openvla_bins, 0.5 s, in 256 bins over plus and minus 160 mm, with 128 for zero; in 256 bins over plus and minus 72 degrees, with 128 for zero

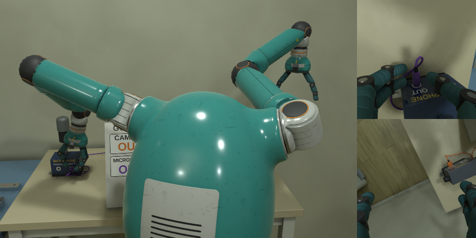R 439 -90 1379, 1 95 31, -94 -10 33, 126, tips 0 -75 146, 12 74 147, -12 74 147. L -424 182 1449, -24 93 29, -97 -23 -7, 29, tips 0 24 145, 12 -22 146, -12 -23 146. Base. Camera 687, -1 -95 -31

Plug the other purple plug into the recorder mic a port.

128 128 128 128 128 128 255 128 128 128 128 128 128 128 128 128 179 89 163 125 173 118 58 128 128 128 128 128 128 128 128 128 128 128 128
